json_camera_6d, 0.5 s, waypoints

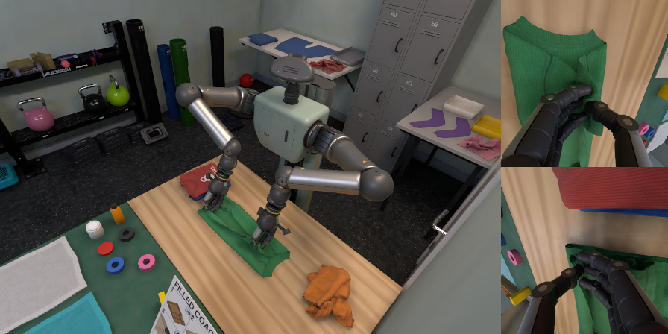R -187 182 1287, -39 88 28, 61 2 80, 0, tips 0 -10 145, 23 -1 144, 0 7 148, -23 -2 144. L 32 295 1113, -32 86 39, -65 9 -75, 0, tips 0 10 144, 23 1 144, 0 -8 148, -23 3 144. Base. Camera 1824, 3 -75 -66
{"right": {"position": [-0.187, 0.182, 1.287], "rotation": [-0.693, -0.479, 0.539, 0.606, 0.019, 0.796], "gripper": 0.000, "thumb": [0.000, -0.010, 0.145], "index": [0.023, -0.001, 0.144], "middle": [0.000, 0.007, 0.148], "ring": [-0.023, -0.002, 0.144]}, "left": {"position": [0.032, 0.295, 1.113], "rotation": [0.687, 0.495, -0.532, -0.651, 0.094, -0.753], "gripper": 0.000, "thumb": [0.000, 0.010, 0.144], "index": [0.023, 0.001, 0.144], "middle": [0.000, -0.008, 0.148], "ring": [-0.023, 0.003, 0.144]}, "base": [0.000, 0.000, 0.000]}

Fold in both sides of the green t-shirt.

{"right": {"position": [-0.187, 0.182, 1.286], "rotation": [-0.692, -0.479, 0.539, 0.606, 0.020, 0.795], "gripper": 0.000, "thumb": [0.000, 0.001, 0.139], "index": [0.023, -0.002, 0.143], "middle": [0.000, -0.003, 0.144], "ring": [-0.023, -0.002, 0.144]}, "left": {"position": [-0.003, 0.295, 1.066], "rotation": [0.687, 0.496, -0.530, -0.682, 0.189, -0.707], "gripper": 0.000, "thumb": [0.000, 0.002, 0.140], "index": [0.023, 0.001, 0.144], "middle": [0.000, 0.003, 0.144], "ring": [-0.023, 0.004, 0.144]}, "base": [0.000, 0.000, 0.000]}
